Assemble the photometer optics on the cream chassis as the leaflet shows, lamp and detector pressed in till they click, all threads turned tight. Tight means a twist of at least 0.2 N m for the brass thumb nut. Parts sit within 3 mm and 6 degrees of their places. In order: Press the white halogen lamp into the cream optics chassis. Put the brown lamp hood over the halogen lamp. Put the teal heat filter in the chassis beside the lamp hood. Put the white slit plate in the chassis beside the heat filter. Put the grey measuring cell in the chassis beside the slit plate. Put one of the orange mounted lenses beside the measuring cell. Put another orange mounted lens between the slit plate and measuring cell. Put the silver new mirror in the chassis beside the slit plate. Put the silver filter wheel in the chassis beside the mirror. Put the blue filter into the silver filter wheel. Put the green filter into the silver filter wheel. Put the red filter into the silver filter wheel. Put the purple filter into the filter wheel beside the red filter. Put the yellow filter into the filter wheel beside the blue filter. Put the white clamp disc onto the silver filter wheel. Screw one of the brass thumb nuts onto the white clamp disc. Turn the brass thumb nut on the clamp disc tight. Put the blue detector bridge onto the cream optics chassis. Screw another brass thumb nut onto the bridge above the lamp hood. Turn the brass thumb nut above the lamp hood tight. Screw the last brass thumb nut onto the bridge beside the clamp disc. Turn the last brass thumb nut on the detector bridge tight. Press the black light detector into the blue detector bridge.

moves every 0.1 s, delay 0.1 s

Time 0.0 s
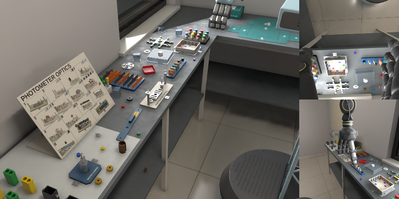C536 R600658660500600500449500414152t500408676i530590678m500590678r470590678e627481626

hold
B505500505
B516500517
B532501534
R496501500 B545502548
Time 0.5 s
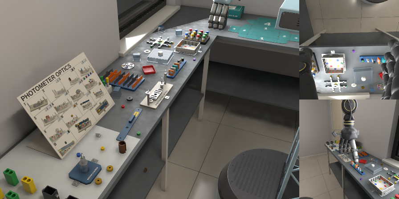C536 R593657660499600500452500412152t500408676i530590678m500590678r470590678e623481626

R496501499 B554503557
R498500499 B557503558
B553503555
B544502546
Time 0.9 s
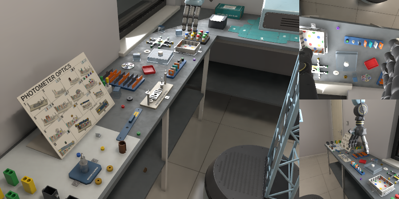C536 R557658655500600500465500406152t500408676i530590678m500590678r470590678e589481626

B532501533
B516500516
R504499501
R504499501
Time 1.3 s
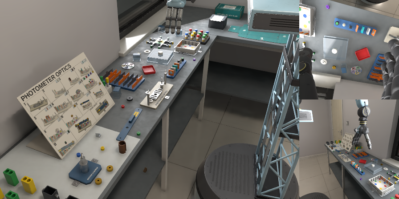C536 R532658649501600500474500403152t500408676i530590678m500590678r470590678e567481623

hold
hold
hold
hold
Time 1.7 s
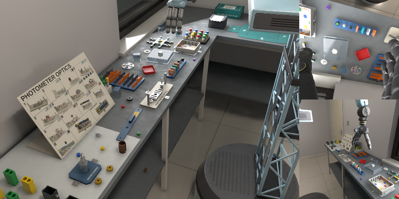C536 R532658649500600500474500403152t500408676i530590678m500590678r470590678e568481623

hold
hold
hold
Re502501498
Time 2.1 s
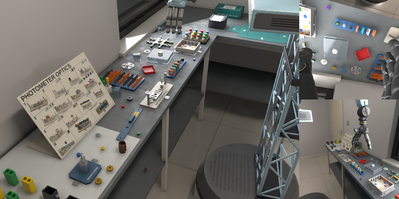C536 R533658649500600500474500403152t500408676i530590678m500590678r470590678e568481623

hold
Re504501497
R500499500e505501497
Re506503496
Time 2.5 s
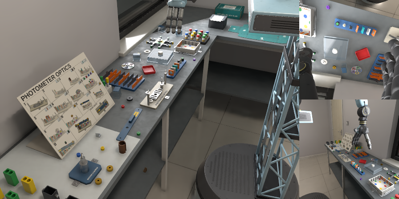C536 R533658649500600500474500403152t500408676i530590678m500590678r470590678e568481622

R500499500e506503495
Re507503495
Re508504495
Re508505494
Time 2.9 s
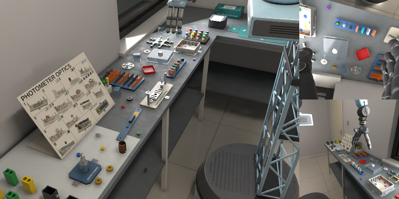C536 R533657649500600500474500403152t500408676i530590678m500590678r470590678e571483620

Re509505493
Re509505493
Re510506492
R500499500e510507491
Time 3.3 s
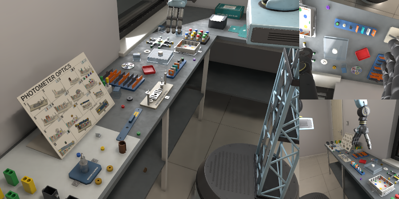C536 R533657649500600500474500403152t500408676i530590678m500590678r470590678e574485618

Re511508491
Re511508491
Re511509491
Re511509490
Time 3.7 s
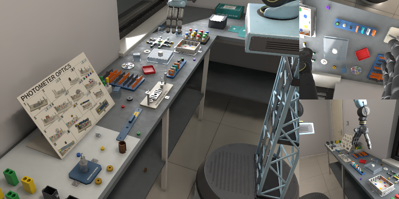C536 R533657649500600500475500403152t500408676i530590678m500590678r470590678e579488614

Re511510490
Re511510490
Re511510490
Re510511490
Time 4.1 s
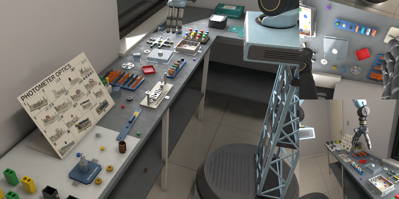C536 R533657649500600500475500403152t500408676i530590678m500590678r470590678e584492609

Re510511490
Re510511489
Re510512489
Re510512489
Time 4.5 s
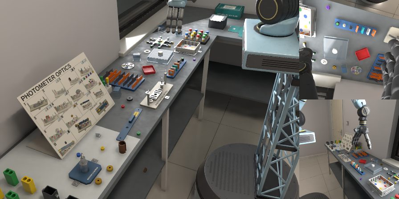C536 R533657649500600500475500403152t500408676i530590678m500590678r470590678e588496605

Re509512489
Re509513489
Re509514489
Re509514489
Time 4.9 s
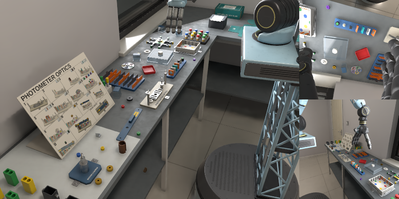C536 R533657649500600500475500403152t500408676i530590678m500590678r470590678e592501600

Re508514489
Re508514489
Re508515489
Re508515489
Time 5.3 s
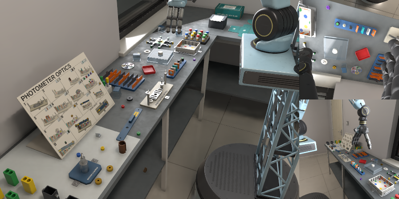C536 R533657649500600500474500403152t500408676i530590678m500590678r470590678e596507595

Re508515489
R500501500e507516490
R500501500e507516490
Re507516490
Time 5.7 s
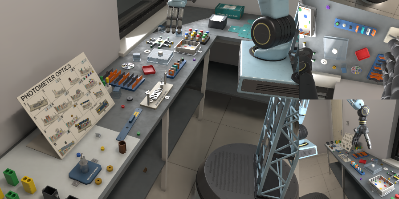C536 R533657649500600500475500403152t500408676i530590678m500590678r470590678e599513590

Re506514491
Re505512493
Re504510494
Re503510495
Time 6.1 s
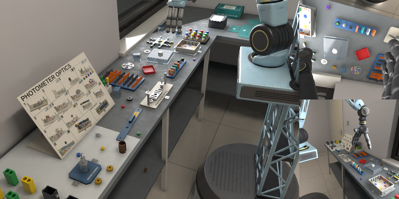C536 R533657649500600500474500403152t500408676i530590678m500590678r470590678e602519586

Re502509495
Re502508496
R500501500
Re502505498
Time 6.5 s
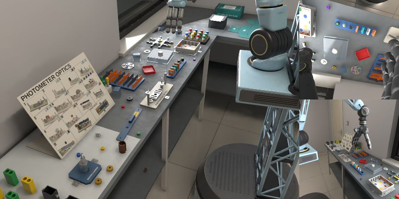C536 R533657649500600500475500403152t500408676i530590678m500590678r470590678e603523584

hold
Re501505498
hold
hold
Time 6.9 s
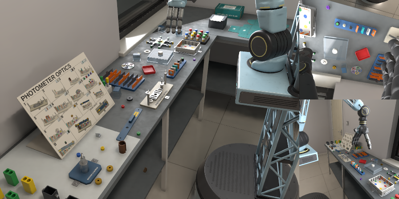C536 R533657649500600500475500403152t500408676i530590678m500590678r470590678e604525583

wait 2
Ri500502499r500502499
Ri500510495r500510495
Ri500520490r500520490
Ri500523487r500523487
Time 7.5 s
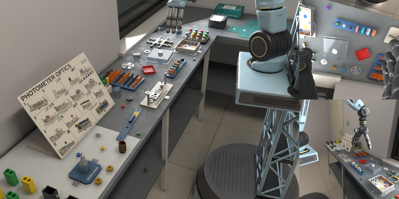C536 R533657649500600500475500403152t500408676i530593677m500590678r470593677e604525583

Ri500524484r500524484
hold
Ri500510492r500510492
hold
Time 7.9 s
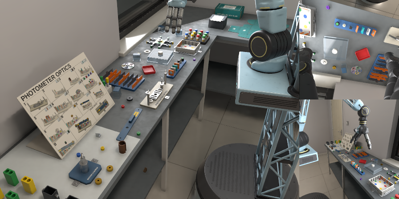C536 R533658649500600500475500403152t500407676i530621660m500590678r470621660e604525583

hold
R501505500
R502510501500498500500
R503515502499495500500
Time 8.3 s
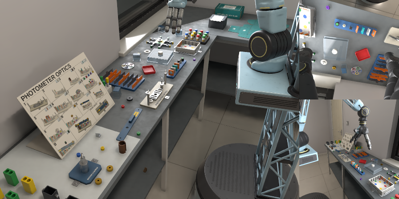C536 R533658649500600500475500403152t500407676i530625657m500590678r470625657e604525583

R503517502499493500500t500502500m500499500
R503515501500494500500t500505500m500495500
R503512500500495500500t500508500m500492500
R503510500500495500500t500510500m500490500
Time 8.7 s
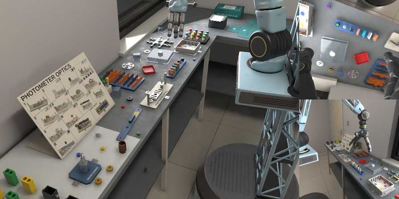C536 R534665650500600499483499401152t500411676i530625657m500586679r470625657e602526587

R502509502499495500500t500510499m500490499
R501508502499495501500t500509499m500490499
R501509501500495501500t500507500m500490500
R502510500500495500500t500506500m500490500
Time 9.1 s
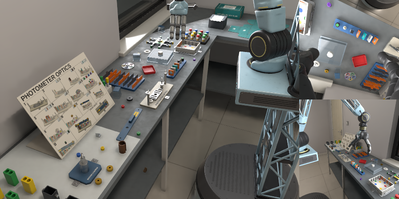C536 R535669650500600498491498400127t500423676i530625657m500573678r470625657e602528590

R502510501500495500500t500506500m500489500
R502511502499494500500t500507500m500488500
R503511501499494500500t500508500m500488500
R503512501500494500500t500508499m500489500
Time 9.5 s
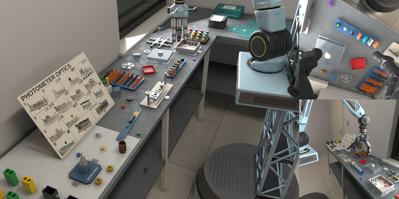C536 R536674651500600497499497400106t500430676i530625657m500560678r470625657e601529593

R502512500500493500500t500509500m500489500
R502512500499493500500t500509500m500489500
R502512501499494500500t500509500m500488500
R503512502500494500500t500509500m500488500
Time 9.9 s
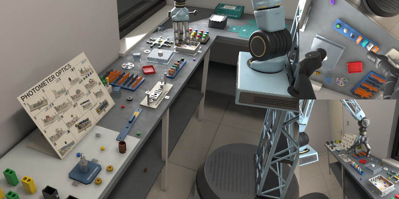C536 R537679651500600496509496400084t500439676i530625657m500546678r470625657e600531597

R503512501500493500500t500509500m500488500
R502512501499493500500t500509500m500488500
R502512502499494500500t500510500m500488500
R502512502500494500500t500511500m500488500
